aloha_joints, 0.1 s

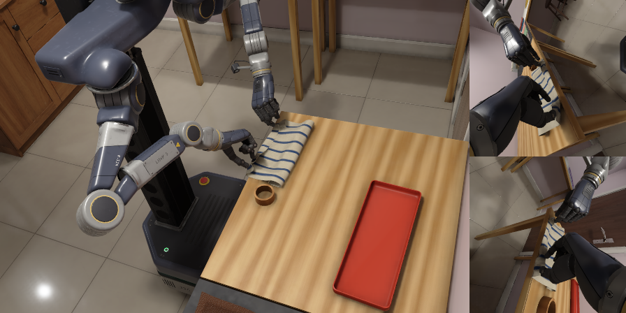R joints 70 69 -127 136 19 -42 2, 328 -85 35, 48 -5 -88, 17 98 4, 10, tips 15 29 124, 15 65 125, 6 43 74, -10 41 66, -22 40 59. L joints 74 70 -120 129 51 -34 -35, 345 92 35, 48 -5 -88, 2 100 -4, 10, tips 15 -29 124, 15 -65 125, 6 -44 73, -10 -41 65, -22 -39 59. Torso joints 504. Base. Camera 781 -857 1027, -37 57 -73, 91 38 -16
[1.296, 1.218, -2.092, 2.260, 0.890, -0.602, -0.608, 0.11, 0.015, -0.029, 0.124, 0.015, -0.065, 0.125, 0.006, -0.044, 0.073, -0.010, -0.041, 0.065, -0.022, -0.039, 0.059, 1.228, 1.205, -2.220, 2.366, 0.328, -0.725, 0.027, 0.10, 0.015, 0.029, 0.124, 0.015, 0.065, 0.125, 0.006, 0.043, 0.074, -0.010, 0.041, 0.066, -0.022, 0.040, 0.059, 0.504, 0.000, 0.000, 0.000]

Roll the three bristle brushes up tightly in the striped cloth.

[1.239, 1.385, -1.996, 2.237, 1.192, -0.579, -0.666, 0.11, 0.016, -0.029, 0.124, 0.015, -0.065, 0.125, 0.006, -0.044, 0.074, -0.010, -0.041, 0.066, -0.022, -0.039, 0.060, 1.191, 1.425, -2.102, 2.367, 0.638, -0.618, 0.021, 0.10, 0.015, 0.029, 0.124, 0.015, 0.064, 0.125, 0.006, 0.043, 0.074, -0.010, 0.040, 0.066, -0.021, 0.039, 0.060, 0.504, 0.000, 0.000, 0.000]
